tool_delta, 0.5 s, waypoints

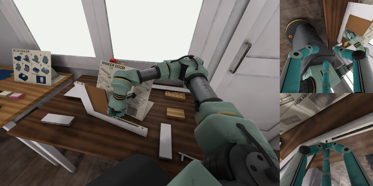R -133 446 385, -28 95 12, 8 15 -99, 3, tips 0 -10 146, 9 5 146, -8 5 146. L -415 205 75, 48 82 31, -17 -26 95, 46, tips 0 31 146, 26 -15 146, -27 -16 146. Base. Head -33 38. Camera 544, 0 62 79, 100 0 0

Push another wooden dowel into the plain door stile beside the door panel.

R500500508500500500497t500506497i493495496m508496495 L500500500500500500501t500499500i499501499m501500500 B500500500
